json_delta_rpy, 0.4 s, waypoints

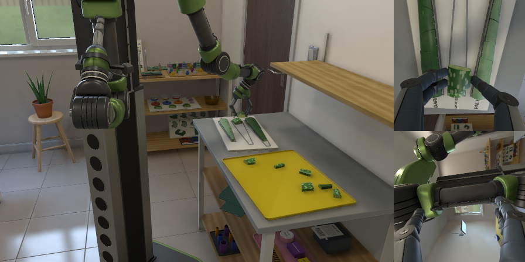R 117 -262 1374, -57 81 14, -12 9 -99, 126, tips 0 -75 146, 12 74 147, -12 74 147. L 143 680 899, 1 0 -100, -83 -56 -1, 39, tips 0 28 145, 12 -28 146, -12 -28 146. Base. Camera 784 -940 1530, -45 80 -39, 87 49 0

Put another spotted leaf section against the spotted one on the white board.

{"right": {"position": {"x": 0.0, "y": -0.2, "z": -0.1}, "rotation": {"roll": 0.2, "pitch": -0.5, "yaw": 0.3}}, "left": {"position": {"x": -17.8, "y": 32.5, "z": 4.2}, "rotation": {"roll": -0.4, "pitch": 0.5, "yaw": -0.3}, "grip": 0.20, "thumb": {"thumb_x": 0.0, "thumb_y": -3.7, "thumb_z": -0.7}, "index": {"index_x": 0.0, "index_y": 3.8, "index_z": -0.8}, "middle": {"middle_x": 0.0, "middle_y": 2.7, "middle_z": -0.6}}}
